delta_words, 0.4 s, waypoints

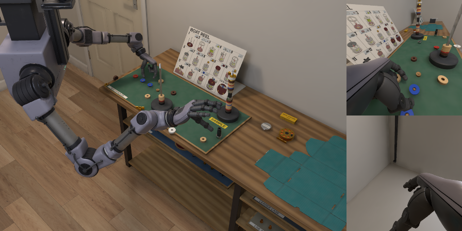R 129 874 992, 92 18 -35, 17 -98 -8, 96, tips 15 -12 123, 26 105 124, 5 106 125, -16 106 122, -40 102 103. L -162 1305 1857, -9 87 -49, -99 -6 8, 28, tips 15 -16 124, 23 -76 126, 5 -43 74, -11 -40 66, -27 -38 59. Base. Camera 1369, -1 66 75, 100 1 0

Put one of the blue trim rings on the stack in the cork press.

Ri500500500r500500500 L right 7 down 26 near 24 tipaway 0 close 1t500500500i501500500m500500500r500500500l500500499 B500500500
